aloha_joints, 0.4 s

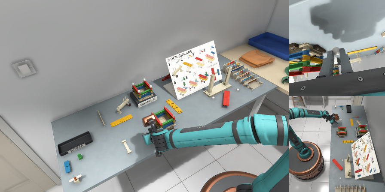R joints -19 -8 130 -58 38 87, 635 75 52, 64 -33 -69, 46 89 0, 15. Base. Camera 214 519 902, 51 -53 -67, -77 -63 -9
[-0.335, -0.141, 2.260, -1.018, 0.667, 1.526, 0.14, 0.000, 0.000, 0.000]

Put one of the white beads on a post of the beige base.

[-0.178, -0.261, 2.228, -0.800, 0.607, 1.130, 0.00, 0.000, 0.000, 0.000]
